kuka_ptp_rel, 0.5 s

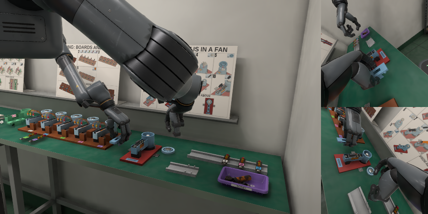R joints 34 46 -61 106 61 -46 -16, 490 -37 128, 0 0 -100, 29 96 0, 16, tips 17 24 107, 26 69 109, 6 44 75, -13 40 66. L joints 22 73 -87 117 -10 -18 59, 343 159 61, 1 0 -100, -62 78 0, 19, tips 16 -30 123, 25 -65 124, 6 -66 124, -13 -42 57. Torso joints 802. Base. Camera 68 -716 418, 46 86 -23, 88 -47 2

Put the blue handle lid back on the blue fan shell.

R: PTP_REL {A1 -0.06, A2 0.06, A3 -0.01, A4 0.35, A5 -0.36, A6 -0.11, A7 0.36}
R: GRIP(16.7)
L: PTP_REL {A1 18.46, A2 -6.31, A3 -7.71, A4 2.57, A5 15.13, A6 -8.41, A7 -1.93}
L: GRIP(4.5)
